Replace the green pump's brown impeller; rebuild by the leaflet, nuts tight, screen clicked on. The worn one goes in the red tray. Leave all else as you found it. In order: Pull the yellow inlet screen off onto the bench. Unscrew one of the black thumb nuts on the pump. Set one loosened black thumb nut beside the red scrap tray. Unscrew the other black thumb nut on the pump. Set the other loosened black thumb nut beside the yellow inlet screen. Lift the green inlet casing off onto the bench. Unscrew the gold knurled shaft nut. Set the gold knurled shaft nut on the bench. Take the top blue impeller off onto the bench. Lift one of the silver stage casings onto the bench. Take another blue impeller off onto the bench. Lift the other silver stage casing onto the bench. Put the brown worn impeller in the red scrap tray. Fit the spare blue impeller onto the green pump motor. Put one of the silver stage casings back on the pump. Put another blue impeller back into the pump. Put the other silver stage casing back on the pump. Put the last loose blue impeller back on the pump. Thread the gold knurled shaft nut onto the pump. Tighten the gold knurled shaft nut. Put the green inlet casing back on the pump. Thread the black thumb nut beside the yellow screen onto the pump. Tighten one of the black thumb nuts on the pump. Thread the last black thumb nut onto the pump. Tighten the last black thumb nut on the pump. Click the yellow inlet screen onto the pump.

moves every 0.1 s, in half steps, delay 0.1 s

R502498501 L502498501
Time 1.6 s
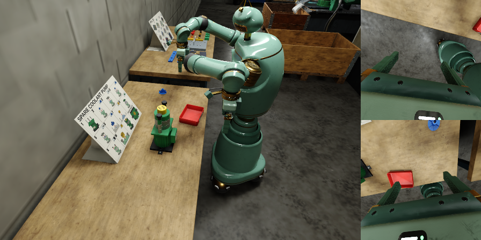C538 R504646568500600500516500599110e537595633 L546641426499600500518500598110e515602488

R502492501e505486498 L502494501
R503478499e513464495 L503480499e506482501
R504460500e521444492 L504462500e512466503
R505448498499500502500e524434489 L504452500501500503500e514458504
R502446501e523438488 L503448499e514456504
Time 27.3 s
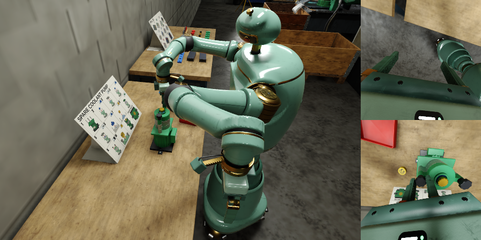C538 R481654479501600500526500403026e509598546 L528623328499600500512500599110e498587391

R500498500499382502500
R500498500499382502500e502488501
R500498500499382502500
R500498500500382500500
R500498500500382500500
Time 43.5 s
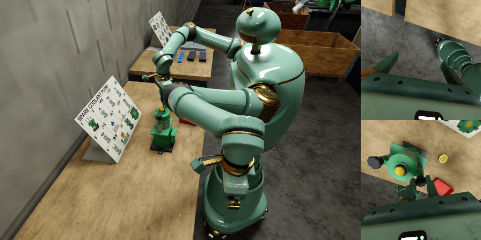C538 R481651479500600500451500587025e512583544 L528623328499600500512500599110e498587391

hold
R502498501
hold
hold
hold
R502498501
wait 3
R500486500
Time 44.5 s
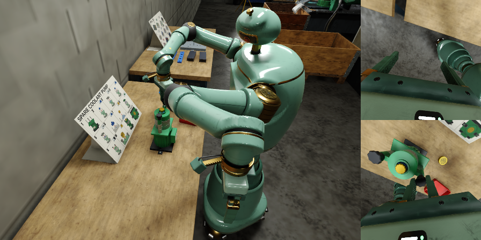C538 R481651479500600500447500585025e512583544 L528623328499600500512500599110e498587391

R500472500
R504460502
R505456509500504500500e528426490
R507468529500526500500e534422502
R510486548500554500500e527462533
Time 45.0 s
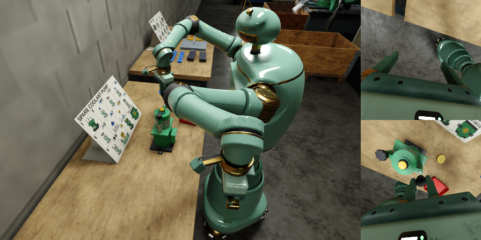C538 R481643481500600500450500586025e515575543 L527623329499600500512500599110e498587391

R512510557500576500500e516494548
R511526555500590500500e511506546
R511538541500596500500e504516536
R509544530498598499500e500520526
R507544525498598499500
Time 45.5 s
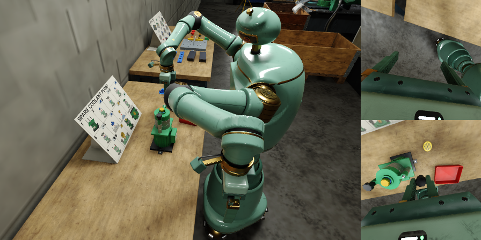C538 R484649494500600500526500597025e519572553 L528623329499600500512500599110e498587391

R505542524500596500500
R505540524500596500500
R508538523500598500500
R506538522500598500500
R506538522500596500500
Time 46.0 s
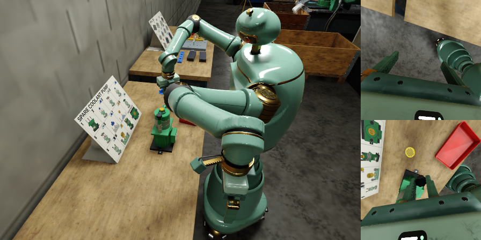C538 R485660500500600500593500538025e519577559 L528623328499600500512500599110e498587391

R506536522500596500500
R506536522499596502500
R506536522499596502500
R506536522500596500500
R506538522500596500500
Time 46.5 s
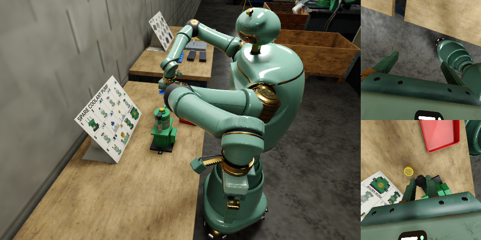C538 R487670506500600500587500450025e519584564 L528623329499600500512500599110e498587391

R506538522500598500500e502526516
R506538522500598500500e504524517
R505540524500596500500
R505542524499596502500
R507544525499596502500
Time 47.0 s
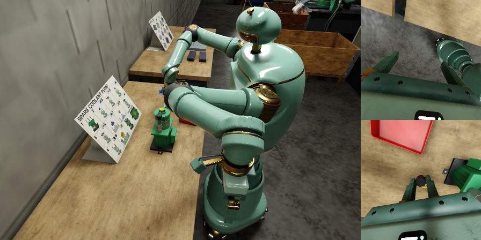C538 R488682513501600500512500401025e519592568 L528623328499600500512500599110e498587391

R506546527500596500500
R506552527500596500500
R506562522500596500500
R504570515500588500500
R502562505500554500500e496544494
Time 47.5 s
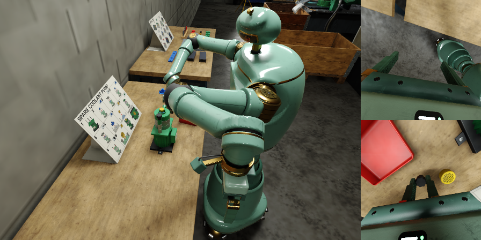C538 R490697519501600500429500429025e521605574 L528623329499600500512500599110e498587391

R502550501500520500500
R502536501
R502522501
R502510501
hold
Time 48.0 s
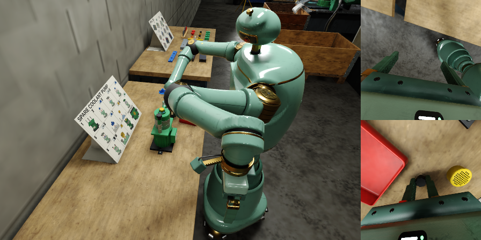C538 R490707519501600500419500442025e521614573 L528623329499600500512500599110e498587391

hold
hold
R500500500
R500498500500500500516
R500496500
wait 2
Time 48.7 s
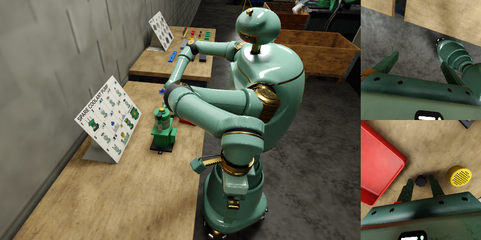C538 R490707519501600500419500442041e521614573 L527623329499600500512500599110e498587391

hold
hold
R502488501
R503472499
R501454498500502500500
R499438493500506500500
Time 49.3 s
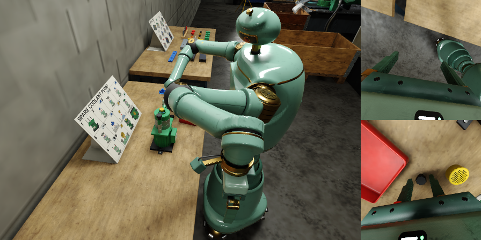C538 R490704519500600500419500442041e521612573 L527623329499600500512500599110e498587391

R495420476500516500500
R493408456500526500500
R489398443500538500500e484446471
R489394439500546500500
R490392437500552500500
